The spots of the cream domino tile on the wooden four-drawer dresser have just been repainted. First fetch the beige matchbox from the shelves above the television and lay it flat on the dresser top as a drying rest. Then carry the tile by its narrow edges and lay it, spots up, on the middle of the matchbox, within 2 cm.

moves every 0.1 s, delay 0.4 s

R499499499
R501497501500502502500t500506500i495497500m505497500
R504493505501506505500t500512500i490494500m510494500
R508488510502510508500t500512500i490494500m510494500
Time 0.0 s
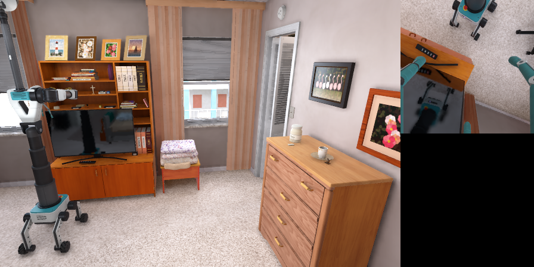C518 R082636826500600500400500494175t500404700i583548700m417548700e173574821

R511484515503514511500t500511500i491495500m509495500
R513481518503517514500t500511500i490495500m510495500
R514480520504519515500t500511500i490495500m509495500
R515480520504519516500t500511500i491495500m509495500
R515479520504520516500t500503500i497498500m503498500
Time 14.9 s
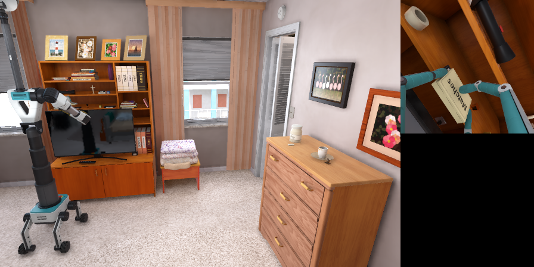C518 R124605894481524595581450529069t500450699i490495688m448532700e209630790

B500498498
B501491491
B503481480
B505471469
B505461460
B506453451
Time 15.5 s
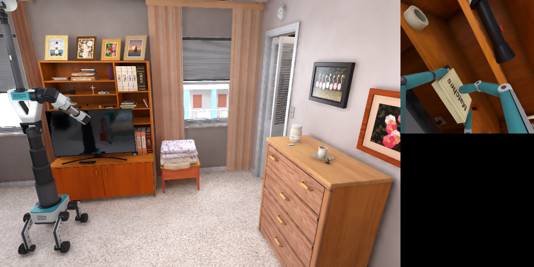C518 R124605895481524595581449529069t500450699i490495688m448532700e209630790

B507446443
B507440436
B507435431
B507432428
B507431426
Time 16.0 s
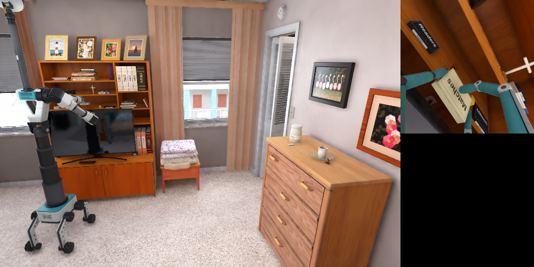C518 R161605897493524597584449519069t500450699i490495688m448532700e235630782

B507430425
B507431426
B507433429
B506437433
B506443439
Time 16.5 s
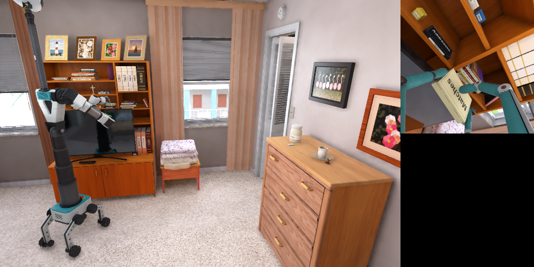C518 R241605888517524596586450498069t500450699i490495688m448532700e281630759

B506450446
B506458455
B505466464
B503475474
B502485484
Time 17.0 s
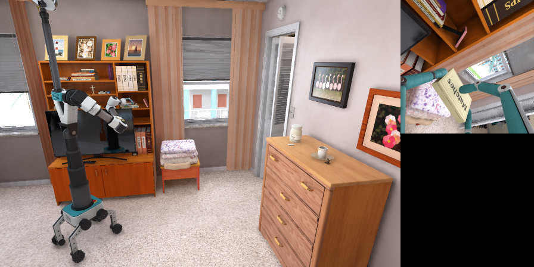C518 R321605855542524588583450474069t500450699i490495688m448532700e321630724

hold
B503499498
B506498498
B510495495
B514492493
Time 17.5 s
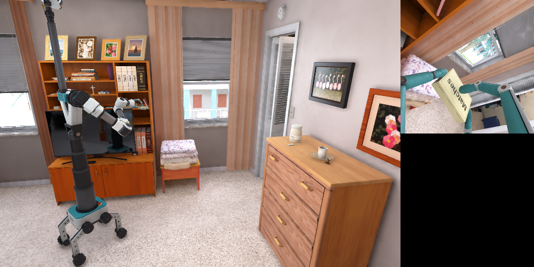C518 R347605838551524583579450466069t500450699i490495688m448532700e336630705

B519490491
B523488490
B526486488
B529485486
B533484484
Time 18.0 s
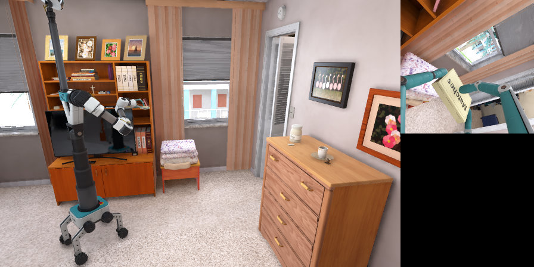C518 R352605839552524582579449465069t500450699i490495688m448532700e340630705

B536483482
R498499501 B540481481
B543479480
B546476478
B548474476
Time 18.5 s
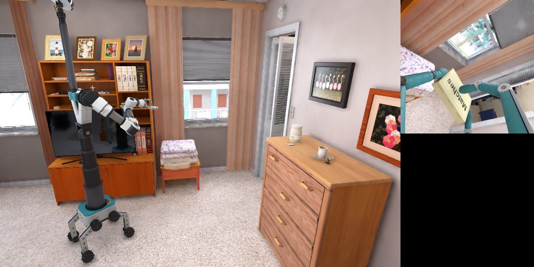C518 R376605838556524579577450461069t500450699i490495688m448532700e355630705

B551473475
B554472474
B557471473
B559470472
B561469471
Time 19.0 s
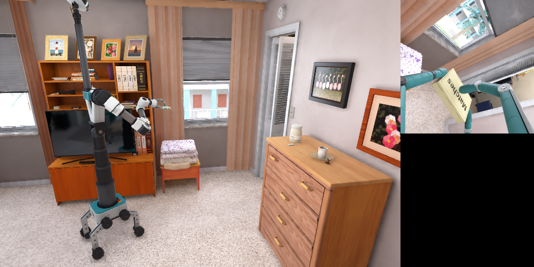C518 R411605837562524574573449455069t500450699i490495688m448532700e379630705

B562467470
B564466469
B565466468
B567465468
B568465467
